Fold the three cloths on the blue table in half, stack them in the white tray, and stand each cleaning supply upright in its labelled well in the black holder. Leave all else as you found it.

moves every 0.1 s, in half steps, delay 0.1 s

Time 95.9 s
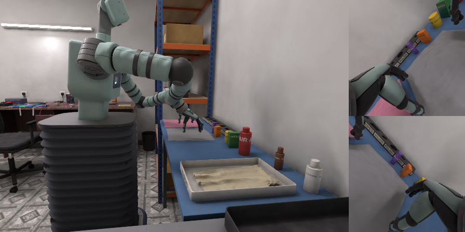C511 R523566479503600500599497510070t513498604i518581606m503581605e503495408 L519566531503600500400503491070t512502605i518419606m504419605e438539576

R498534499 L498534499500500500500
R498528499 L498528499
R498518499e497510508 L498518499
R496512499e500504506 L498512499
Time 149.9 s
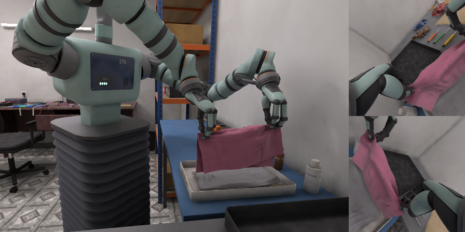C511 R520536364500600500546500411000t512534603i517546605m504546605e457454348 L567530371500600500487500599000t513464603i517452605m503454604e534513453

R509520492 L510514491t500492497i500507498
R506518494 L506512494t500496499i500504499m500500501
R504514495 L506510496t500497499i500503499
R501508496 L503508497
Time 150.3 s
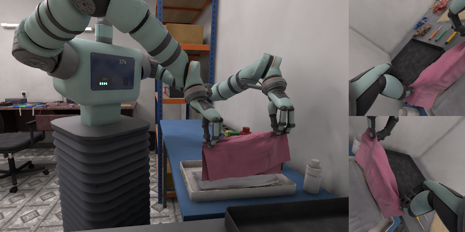C511 R523540363500600500546500411000t512534603i517546605m504546605e458458348 L570534369500600500487500599000t513464603i518452605m503454604e533513451

R499504497 Li500504499
hold
hold
hold
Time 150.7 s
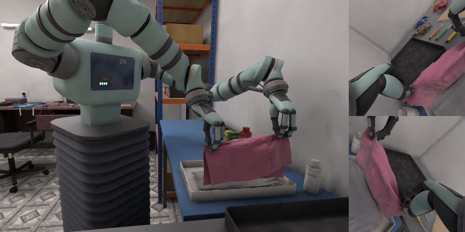C511 R524542362500600500546500411000t512534603i517546605m504546605e458459348 L571535368500600500487500599000t514465604i518452605m503454605e533513451

hold
hold
L496498499
hold
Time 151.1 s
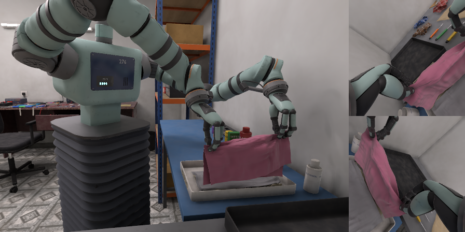C511 R523542362500600500546500411000t512534603i517546605m504546605e458459348 L571535368500600500487500599000t514465604i518453605m503454605e533513451

hold
hold
hold
hold
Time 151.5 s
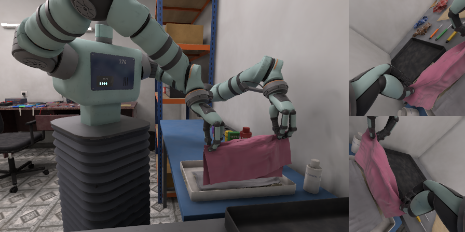C511 R523542362500600500546500411000t512534603i517546605m504546605e458459348 L570535368500600500487500599000t514465604i518453605m503454605e533513451

R496498499
R496500499 L497498501
R496506501 L497506501
R497514503 L497514503
R496518505 L496516505
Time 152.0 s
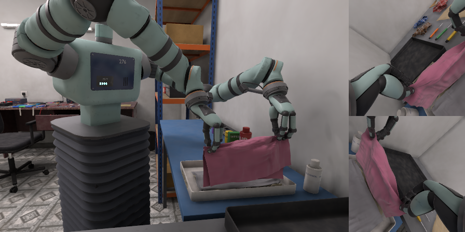C511 R523543362500600500546500411000t512534603i517546605m504546605e458460348 L571537368500600500487500599000t514465604i518453605m503454605e533514451

R496518505 L496516505
R496518507 L495518509
R494518511 L496518513
R496518513 L496518513
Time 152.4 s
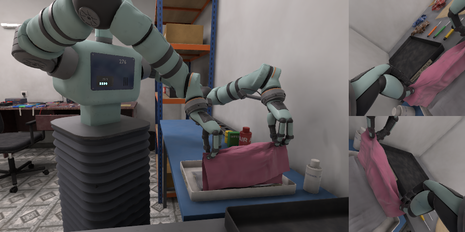C511 R523548363500600500546500411000t512534603i517546605m504546605e460463349 L570542370500600500487500599000t514465604i518453605m503454605e532517452

R496516513 L496520511
R494514513 L497522508
R494516513 L497522501
R494516513 L496522499
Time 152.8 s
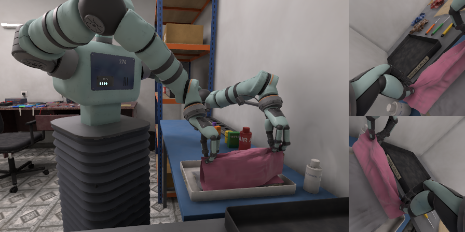C511 R523553367500600500546500411000t512534603i517546605m504546605e462466351 L570548372500600500487500599000t514465604i518453605m503454605e531520455

R495514515 L496522501
R494516517 L496522505
R494516519 L496520511
R495516521 L496520520e491518508
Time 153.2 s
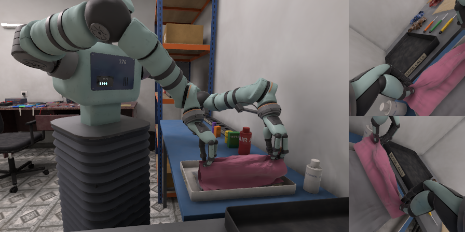C511 R522557370500600500546500411000t512534603i517546605m504546605e463468353 L570553372500600500487500599000t514465604i518453605m503454605e530522455

R494518525 L494522523
R491518527 L493526527
R492520529 L492526531
R492520531 L493526534
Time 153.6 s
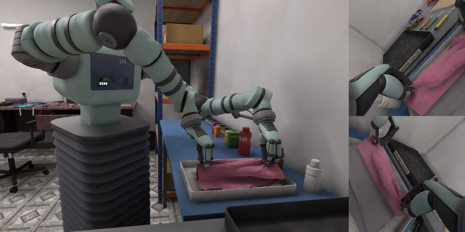C511 R521562376500600500546500411000t512534603i517546605m504546605e466473357 L569560379500600500487500599000t514465604i518453605m503454605e527528461

R492518531 L493524534
R492516531 L491522533
R492514529 L492522531
R492512529 L494518530
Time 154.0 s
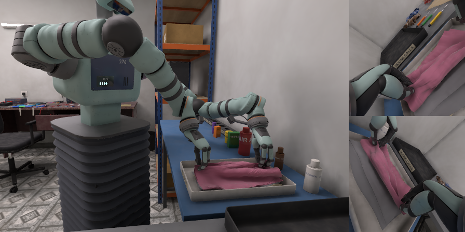C511 R520566383500600500546500411000t512534603i517546605m504546605e468476362 L568566386500600500487500599000t514465604i518453605m503454605e526533468

R494510525 L496514526
R496504513 L495506515
hold
hold
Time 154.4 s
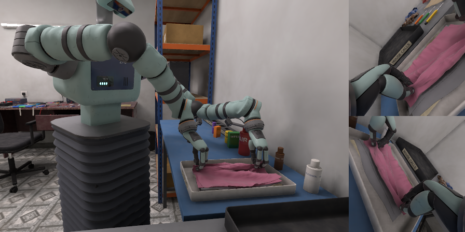C511 R520568387500600500546500411000t512534603i517546605m504546605e469478365 L568568390500600500487500599000t514465604i518453605m503454605e525534471

hold
hold
R497496503 L497498503
R496496505t501507498i500495498m500499499 L496498507t500499500i500502499m501500500
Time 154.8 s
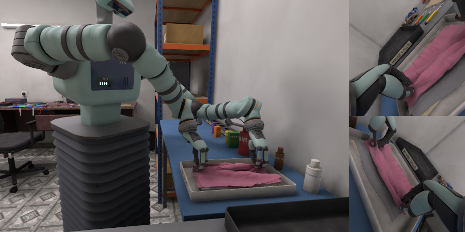C511 R520568387500600500546500411000t512534603i517546605m504546605e469478365 L568568389500600500487500599000t514465604i518453605m503454605e525534471

R496498505t501498500i500501499m500503500 L497496508t499505501i500498500m500496500
R496498505t500495501i500503500m500504500 L497496508t499506501m500497500
R496496507t500490501i500508500m500508500 L496496507t499511500i500492500m500492500
R497494508t500494501i500505501m500504501 L496494507t500504500i500498500m500498500
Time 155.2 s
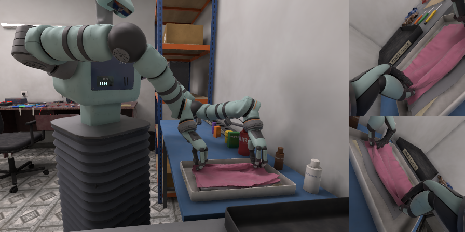C511 R519568388500600500546500411007t513530604i517549605m504550605e469478366 L567568391500600500487500599008t513471604i518450605m503450605e524535473

R497494508t500492500i500508500m500507500 L495494509t500507500i500494500m500494500
R495492509t500498500i500502500m500502500 L496496511t500502500i500498500m500498500
R495490509t500496500i500504500m500504500 L496494513t500506500i500494500m500494500
R497488509m500502500 L495490515t500502500i500498500m500498500
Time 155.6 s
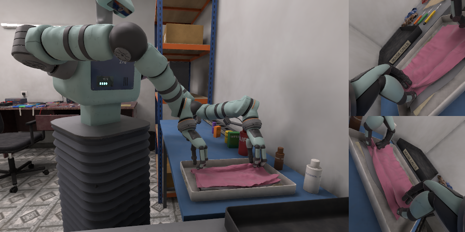C511 R519567390500600500546500411018t512524604i517555605m504555605e470477366 L567568393500600500487500599017t513475604i518446605m503445605e524535475

R497484509t500497500i500503500m500503500 L494488517t500504500i500496500m500497500
R496482507 L494486517m500498500
R496480505t500497500i500502500m500502500 L495482515t500503500i500497500m500497500
R497476503i500502500m500502500 L496476511
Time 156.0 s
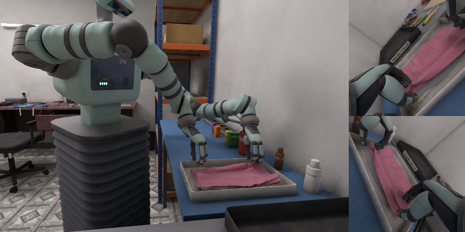C511 R519564392500600500546500411024t512521604i517558605m504558605e470474367 L567565397500600500487500599026t512479604i518441605m503441605e524535479

R497472503t500497500i500503500m500503500 L497470509t500503500i500498500m500498500
R497470501 L496466507t500503500i500498500m500498500
R496468499t500497500i500503500m500503500 L497464503i500498500m500498500
R495468496 L496462501t500503500i500498500m500498500
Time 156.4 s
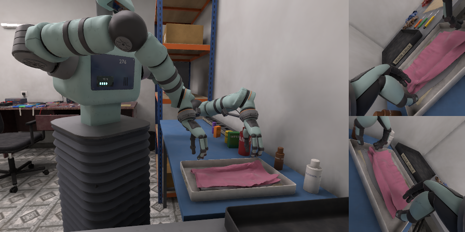C511 R519559392500600500546500411029t512519604i517560605m504561605e470471367 L566560399500600500487500599030t512482604i518439605m503439605e526534481

R493466496t500497500i500503500m500503500 L494462498i500497500m500497500
R493468496 L494464498i500498500m500498500
R495478496 L496474501
hold
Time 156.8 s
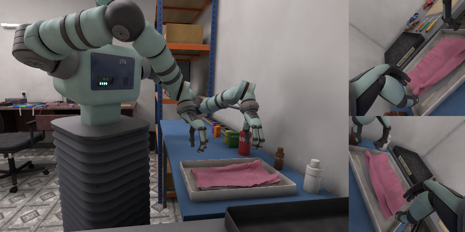C511 R518552391500600500546500411035t512516604i518564605m504564605e468465365 L566552399500600500487500599035t512484604i518436605m503437605e529531481

hold
hold
L501498492t501497500i500502500m500501500
L503500484t501493499i500505499m500502499
L505506479t500496500i500505500m500505500
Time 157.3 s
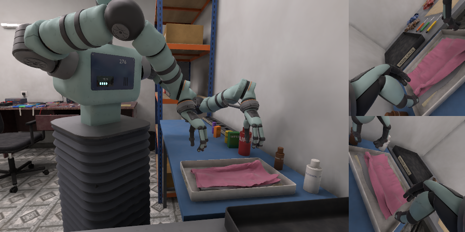C511 R518552391500600500546500411036t512516604i518564605m504564605e468465365 L566552398500600500487500599033t512483604i518437605m503437605e529530480

L509510473t500497500i500502500m500501500e499500466
L512514470t500501501m500501501e496500461
L512518470t500495500i500505500m500505500
L511524474t500496500i500505500m500510500
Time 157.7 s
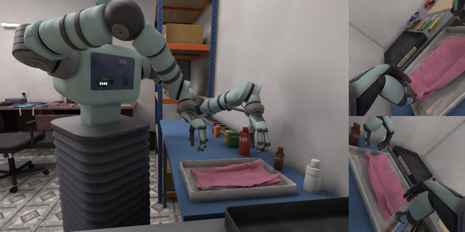C511 R518552391500600500546500411036t512515604i518564605m504564605e468465365 L569555393500600500487500599027t513480604i518441605m503439605e529530474

L509528480t500495500i500507500m500511500
L506526487t500496500i500505500m500505500
L503524491i500505500m500505500
L500520494t500496500i500505500
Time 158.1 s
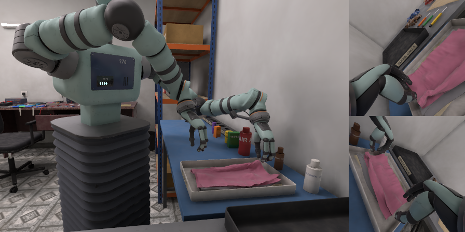C511 R518552391500600500546500411036t512515604i518564605m504564605e468465365 L571562388500600500487500599014t513475604i518447605m503449605e528530469

L499514497t500496500
L498510506t500496500
L496506513t500496499i500503499m500502499
L494504517t500499500i500501500m501500500
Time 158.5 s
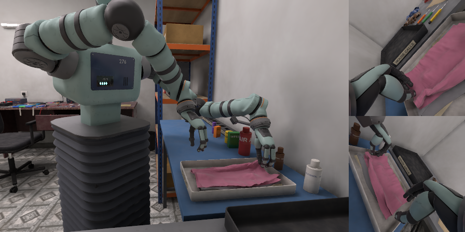C511 R518552391500600500546500411036t512515604i518564605m504564605e468465365 L572566387500600500487500599006t513471604i518452605m503452605e527531468

L494502517t500499500m500499500
L495502515m500499500
L497504516
L496504518
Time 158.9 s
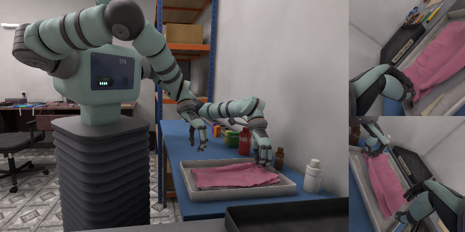C511 R518552391500600500546500411036t512515604i518564605m504564605e468465365 L571568391500600500487500599004t513469604i518453605m503452605e526533472

L494502519
L494502519
L494504519
L494504519
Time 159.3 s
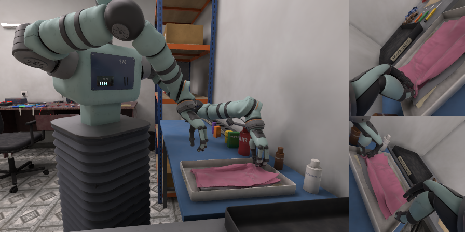C511 R518552391500600500546500411036t512515604i518564605m504564605e468465365 L571569395500600500487500599004t513469604i518453605m503452605e525534476

L495502515
L497498509
L497496508
L496494505
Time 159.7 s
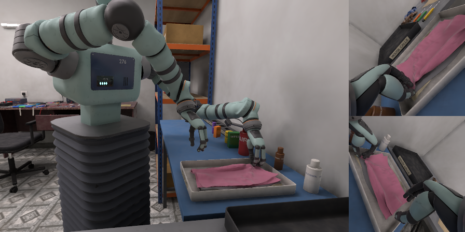C511 R518552391500600500546500411036t512515604i518564605m504564605e468465365 L570570399500600500487500599004t513469604i518453605m503452605e524535479

L495490503
L495478503
L493464502
L491452501
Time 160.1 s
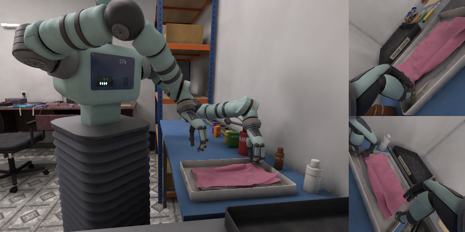C511 R518552391500600500546500411036t512515604i518564605m504564605e468465365 L570567400500600500487500599004t513469604i518453605m503452605e525535480

L489446501t500503500i500497500m500498500
L487450502
L486458504i500497500m500497500
L483464507t500503500i500496500m500496500e505496504
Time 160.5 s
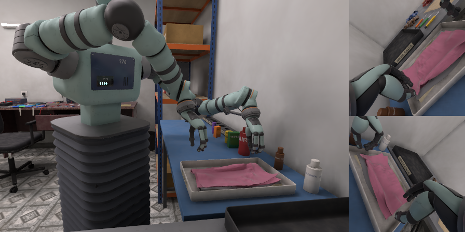C511 R518552391500600500546500411036t512515604i518564605m504564605e468465365 L568558400500600500487500599007t513471604i518451605m503451605e527532482

L482468509t500503500e503498503
L488480504
hold
hold
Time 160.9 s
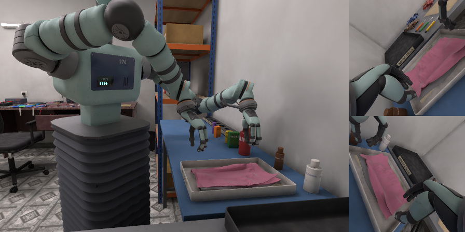C511 R518552391500600500546500411036t512515604i518564605m504564605e468465365 L565552401500600500487500599014t513474604i518447605m503447605e528532483

hold
hold
L500498494502500501500
L502500488504500501500t500496499i500503499m500501500
L503504484504500499500t500499500i500502500m500502500
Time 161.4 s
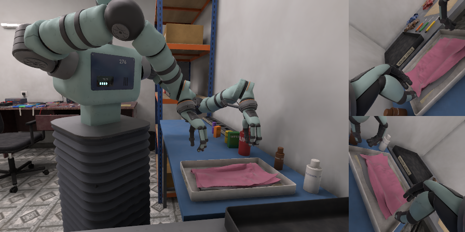C511 R518552391500600500546500411036t512515604i518564605m504564605e468465365 L566552401500600500487500599014t513474604i518447605m503447605e528531482

L507504479504500499500t500497500i500502500m500501500
L508508475506500500500t500500501m500501500
L510512472506500500500t500499500
L510516470506500500500t500494498i499504498m500503499
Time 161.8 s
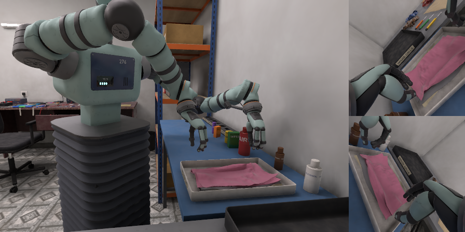C511 R518552391500600500546500411036t512515604i518564605m504564605e468465365 L568554396499600504487496599010t513472604i518449605m503448605e530529477

L510518470506500500500t500497500i500503500m500504500
L508520469504500499500t500497500i500501500m500501500
L509522473504500499500t500502501i500498501m500500501
L508524477t500499500i500501500m500501500
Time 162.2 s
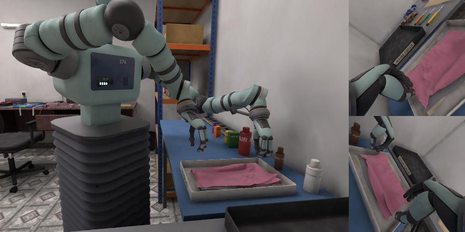C511 R518552391500600500546500411036t512515604i518564605m504564605e468465365 L570559390499600509487491599004t513468604i518452605m503451605e530527468

L504524482t501494498i500504499m500503499
L503522486t500499500i500501500m500501500
L503520491t500495498i500502499m500501499
L500518494t499504501i500499501m500499501
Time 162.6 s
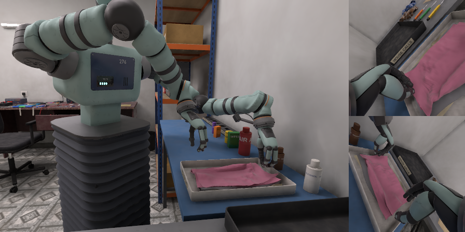C511 R518552391500600500546500411036t512515604i518564605m504564605e468465365 L572566385498599510487489599000t513466603i518453605m503453605e529526462

L499514496i500499501
L499510497
L499506497t500502501
L498502499
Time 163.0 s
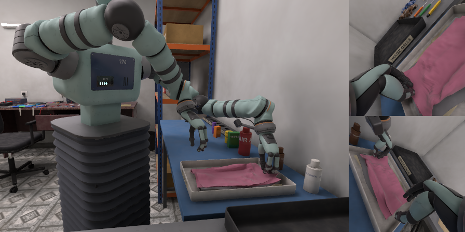C511 R518552391500600500546500411036t512515604i518564605m504564605e468465365 L573570384499599510487490599004t512469604i518452606m503452606e528527461

hold
hold
hold
L496498499
hold
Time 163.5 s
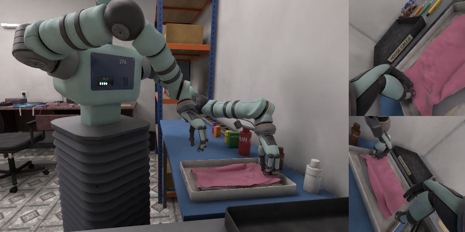C511 R518552391500600500546500411036t512515604i518564605m504564605e468465365 L573570384499599510487490599005t512469605i518452606m503452606e528527461

L497498497
L496498494
L496498492
L497496491
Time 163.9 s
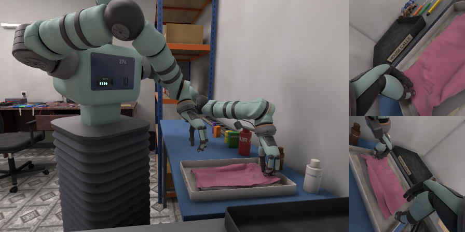C511 R518552391500600500546500411036t512515604i518564605m504564605e468465365 L573571383499599510487490599005t512469605i518452606m503452606e528527460

L496494488
L496496488
L497496489
L497496489
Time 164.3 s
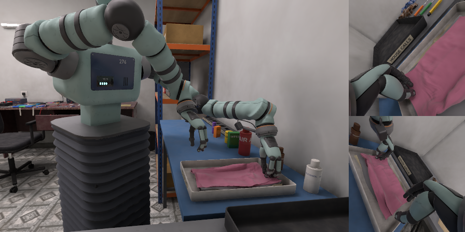C511 R518552391500600500546500411036t512515604i518564605m504564605e468465365 L572571381499599510487490599005t512469605i518452606m503452606e528526458

L496496488
L496494488
hold
hold
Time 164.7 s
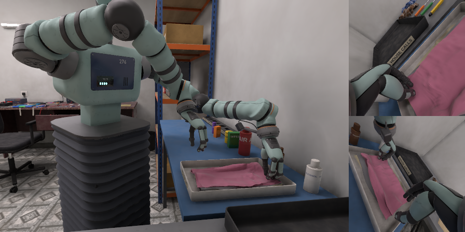C511 R518552391500600500546500411036t512515604i518564605m504564605e468465365 L572571378499599510487490599005t513469605i518452606m503452606e528524455

hold
L497490501
L496484501
L496480501
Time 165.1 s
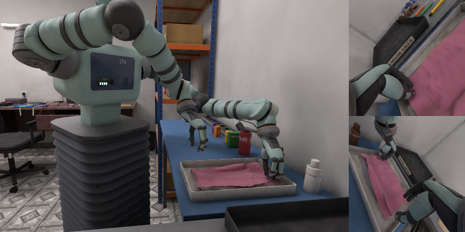C511 R518552391500600500546500411036t512515604i518564605m504564605e468465365 L572570378499599510487490599005t513469605i518452606m503452606e528524455

L496476501
L496470501
L495466503t500501500i500499500
L492464510498498499500
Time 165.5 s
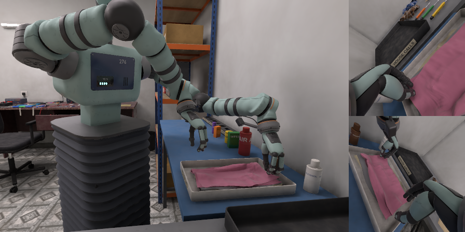C511 R518552391500600500546500411036t512515604i518564605m504564605e468465365 L572565378499599510487490599005t513469605i518452606m503452606e529523456

L490462518t500502500i500498500m500498500
L487462525496496501500t500502500i500498500
L485464533494494500500i500498500m500498500
L483468539494494498500t500503500i500497500m500497500
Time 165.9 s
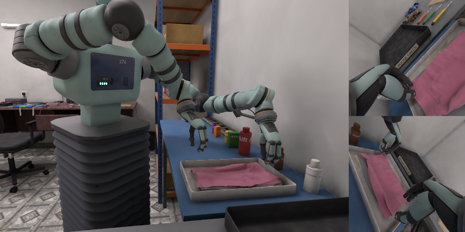C511 R518552391500600500546500411036t512515604i518564605m504564605e468465365 L571558382499600508485492599008t512471605i518451605m503450605e530525461

L483472539494494498500t500502500i500498500m500498500
L484478535494496500500t500504500i500496500m500496500
L488482530494496500500t500502500i500498500m500498500
L490486524496496501500t501503500i500497500m500497500
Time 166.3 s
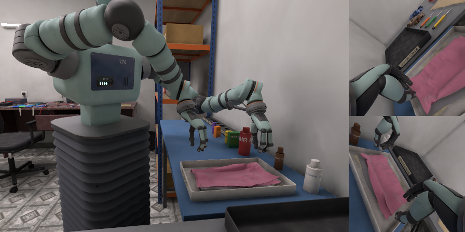C511 R518552391500600500546500411036t512515604i518564605m504564605e468465365 L568553390500600503481497598013t512474605i518448605m503448605e530529472

L490488518496498501500i500498500
L492492510498498499500
Lt500501500
hold
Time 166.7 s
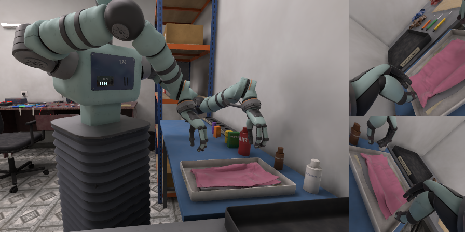C511 R518552391500600500546500411036t512515604i518564605m504564605e468465365 L566551394500600500478500598019t513476605i518445605m503445605e529530477

hold
hold
L497496501
R492496497 L498496499t500501500i500499500m500499500
R485494489500498500500 L499496497500498500500
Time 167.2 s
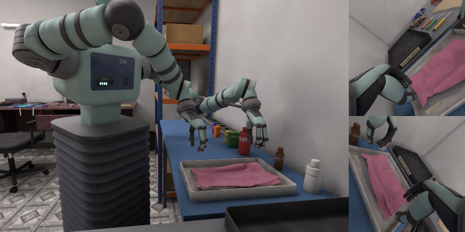C511 R518552391500600500546500411036t512515604i518564605m504564605e468465365 L567551394500600500478500598019t513477605i518445605m503445606e529530477

R481494481500496500500t501499500 L499494496i500499500m500499500
R477494480500496500500 L497494495500498500500t500501500m500499500
R474492477500496500500i500501500 L497494495500496500500t500502500i500498500m500498500
R470490471500494500500t500499500 L499492496500494500500
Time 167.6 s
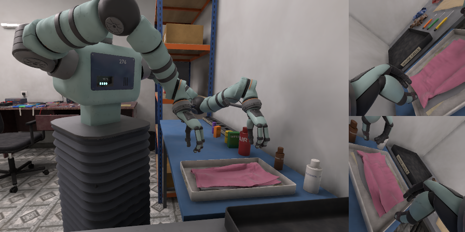C511 R514551387500600500549500413036t513515604i518564605m504564605e466463361 L567551393500600500476500597022t513478605i518444605m503443606e529530476

R465490465500494500500t500499500m500501500 L500492494500494500500t500502500i500498500m500498500
R460490461500494500500 L501492492501494498500t500502500
R454490455500492500500t500499500i500501500m500502500 L501490492501494498500t500503500i500497500m500497500
R450488449499492502500t500499500m500501500 L499490491500492500500e497502484
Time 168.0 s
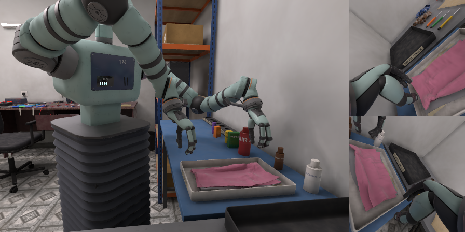C511 R505549378501600500554500416038t513514604i518565605m504565605e459458350 L568549391500600500472500596027t513480605i518441606m503441606e530529475

R444488445499492502500t500498500i500502500m500501500 L499490489500490500500t500504500i500496500m500496500
R440486440500490500500i500501500m500501500 L500490487500492500500
R437486437500488500500t500498500i500502500m500502500 L502490488500492500500t500504500i500497500m500496500
R435486436499488502500i500501500m500501500 L503488486498490499500
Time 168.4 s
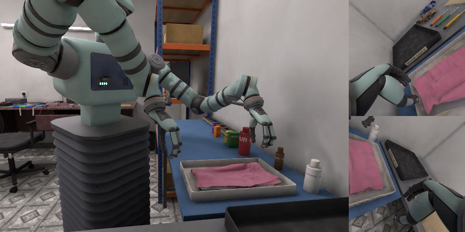C511 R494547367501600500559500420041t513513604i518566605m504566605e451455340 L568548389500600500466500594034t512484605i518437606m503437606e529529472

R432486433499490502500t500498500i500502500m500502500 L503488486499488497500t500504500i500496500m500496500
R432484433500490500500i500501500m500501500 L502488488501488498500
R436484434500488500500t500498500i500502500m500502500 L502488488500490500500t500504500i500496500m500497500
R437486437499488502500i500501500m500501500 L502490488500490500500
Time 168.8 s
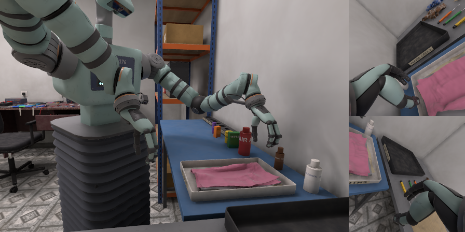C511 R479544352500600500566500425044t512511604i518568605m504568605e431453326 L569546386500600500458500591041t512487605i518434606m503433606e530528469

R440488440499490502500i500501500m500501500 L501490490500492500500t500504500i500497500m500497500
R445488444500490500500i500501500 L501490490500492500500
R449488451500492500500t500499500m500501500 L501492492500492500500t500503500i500497500m500497500
R454488455498492499500i500501500e402512490 L501492492500492500500
